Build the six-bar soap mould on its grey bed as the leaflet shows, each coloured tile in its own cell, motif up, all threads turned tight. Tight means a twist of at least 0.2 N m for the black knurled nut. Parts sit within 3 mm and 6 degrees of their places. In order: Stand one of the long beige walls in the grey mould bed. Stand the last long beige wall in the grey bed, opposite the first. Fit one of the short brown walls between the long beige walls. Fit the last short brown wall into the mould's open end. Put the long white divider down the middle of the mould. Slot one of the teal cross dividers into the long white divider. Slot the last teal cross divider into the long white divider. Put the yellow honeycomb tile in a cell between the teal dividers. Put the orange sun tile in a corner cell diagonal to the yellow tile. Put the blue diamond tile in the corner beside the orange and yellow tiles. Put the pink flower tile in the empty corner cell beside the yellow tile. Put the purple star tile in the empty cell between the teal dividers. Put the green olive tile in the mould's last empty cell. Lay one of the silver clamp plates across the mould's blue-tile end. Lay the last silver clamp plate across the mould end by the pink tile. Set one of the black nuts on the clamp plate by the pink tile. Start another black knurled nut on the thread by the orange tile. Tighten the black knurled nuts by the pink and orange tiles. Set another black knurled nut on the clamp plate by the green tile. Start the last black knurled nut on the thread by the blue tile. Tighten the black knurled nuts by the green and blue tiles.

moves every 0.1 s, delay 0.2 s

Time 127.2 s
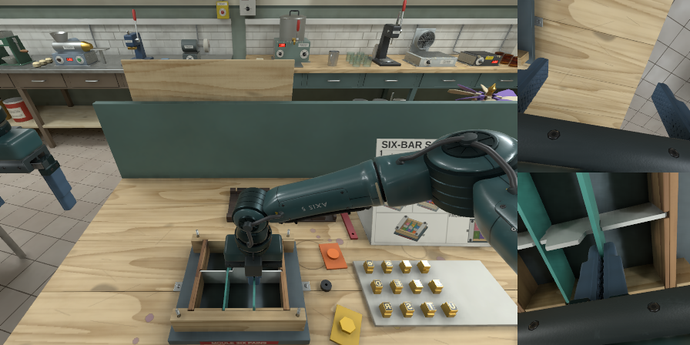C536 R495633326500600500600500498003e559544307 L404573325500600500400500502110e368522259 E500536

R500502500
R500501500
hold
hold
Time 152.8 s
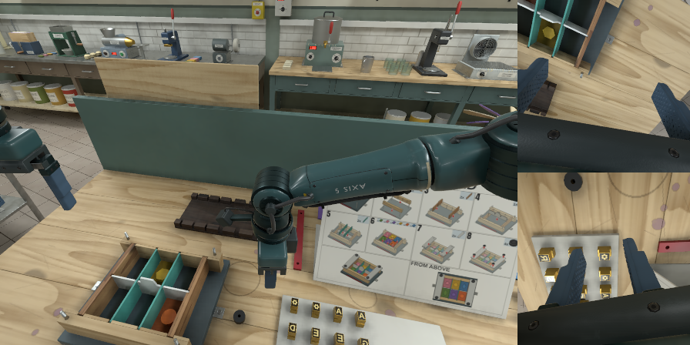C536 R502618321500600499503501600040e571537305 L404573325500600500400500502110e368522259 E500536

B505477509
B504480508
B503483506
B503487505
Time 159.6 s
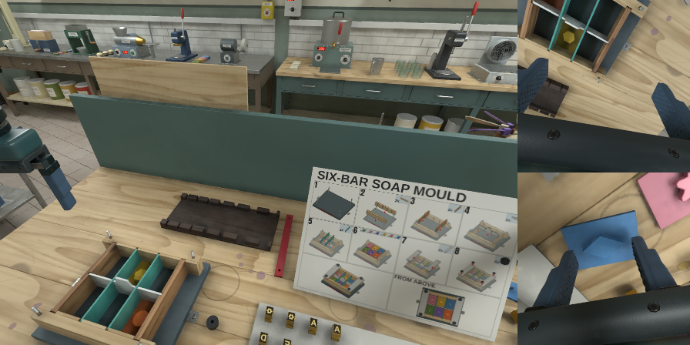C536 R646644329501600499580499440057e618552270 L404573325500600500400500502110e368522259 E500536

R500504500
R500502500
hold
hold
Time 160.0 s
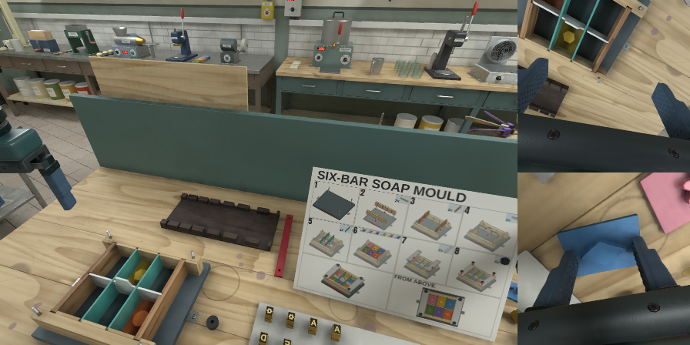C536 R647647329501600499580499440057e617554271 L404573325500600500400500502110e368522259 E500536

R500500500500500500460
R500500500500500500460
R500500500500500500460
R500500500500500500460
R500500500500500500490
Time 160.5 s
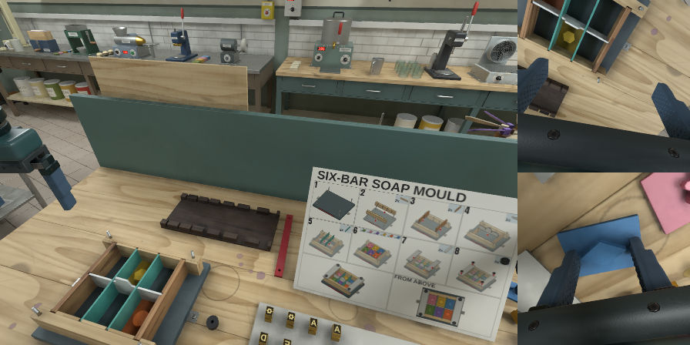C536 R647647329501600499580499440048e617554271 L404573325500600500400500502110e368522259 E500536

R500500500500500500490
R500500500500500500490
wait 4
R500493500
R500485500
R501473500
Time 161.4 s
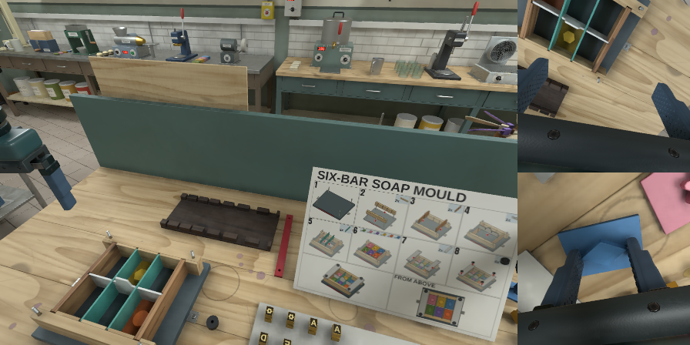C536 R646647329501600499580499440046e617554271 L404573325500600500400500502110e368522259 E500536

R500462500
R500456500
R500455499e507478488
R500455499
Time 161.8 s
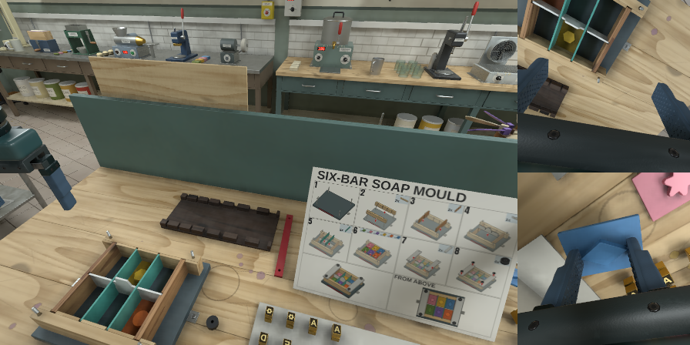C536 R646634329501600500580499440046e620548267 L404573325500600500400500502110e368522259 E500536

R500454500499499500500
R500454500
R500454500
R500454499
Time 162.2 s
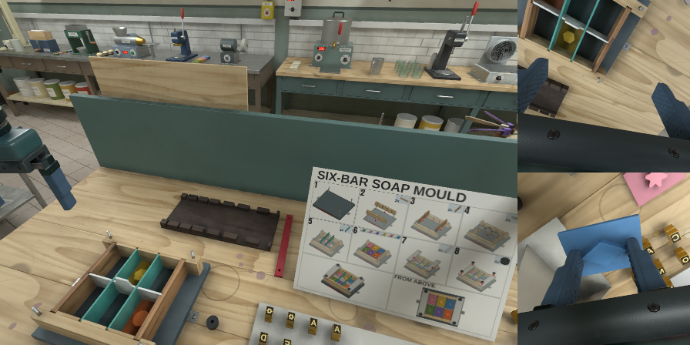C536 R647614329501600499581499441046e623539261 L404573325500600500400500502110e368522259 E500536

R500454499
R500454500
R500455500
R500456500
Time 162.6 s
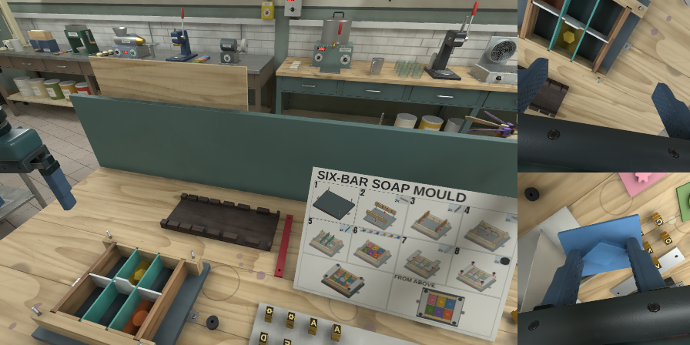C536 R647594329501600499581499441046e624534258 L404573325500600500400500502110e368522259 E500536

R500460500e496485503
R500469500
R500480500
R500491501
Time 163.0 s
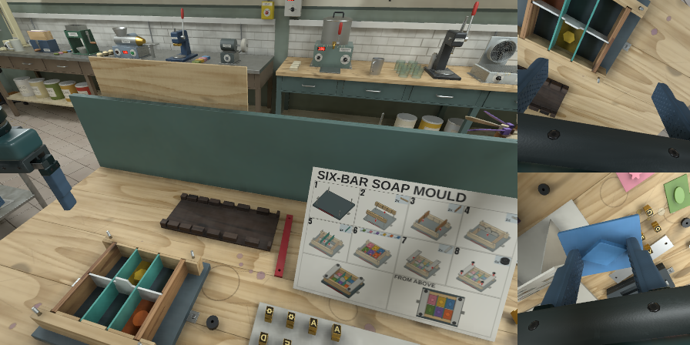C536 R647576329500600499580499441046e623529258 L404573325500600500400500502110e368522259 E500536

hold
R500500500
hold
B500500501
B499503510
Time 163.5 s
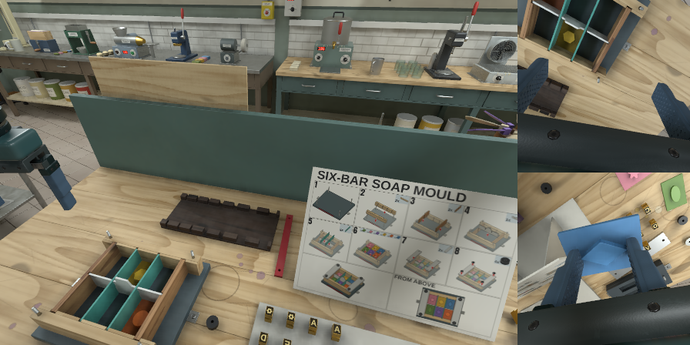C536 R647572329500600499581499441046e623527259 L404573325500600500400500502110e368522259 E500536

B498508527
B496513545
R497498500 B495516556
B494518561
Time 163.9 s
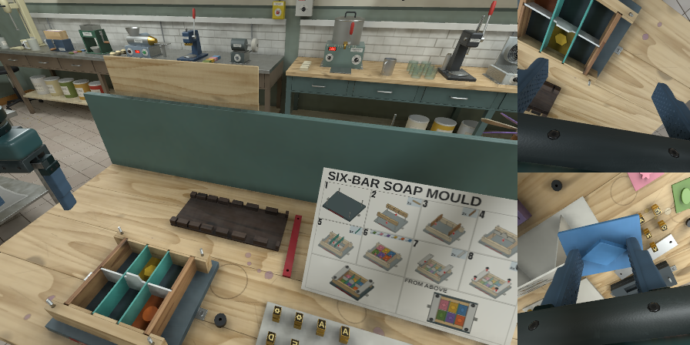C536 R646573329500600499581499441046e623527257 L404572325500600500400500502110e369522261 E500536

B494517559
B496514549
B497509532
B499504514
